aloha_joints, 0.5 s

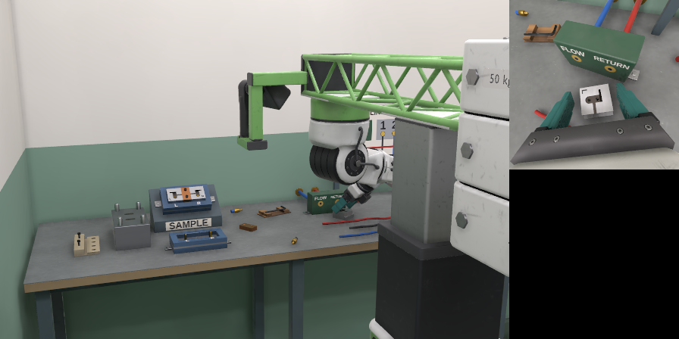R joints 73 74 -97 60 -64 49 -60, 920 -300 861, 57 35 -74, 52 -86 0, 78. Torso joints 377. Base. Camera -884 575 1455, 93 -28 -22, -29 -96 -1
[1.279, 1.294, -1.686, 1.049, -1.117, 0.856, -1.046, 0.83, 0.377, 0.000, 0.000, 0.000]

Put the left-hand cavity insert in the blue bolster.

[1.278, 1.283, -1.690, 1.043, -1.122, 0.842, -1.045, 0.42, 0.377, 0.000, 0.000, 0.000]
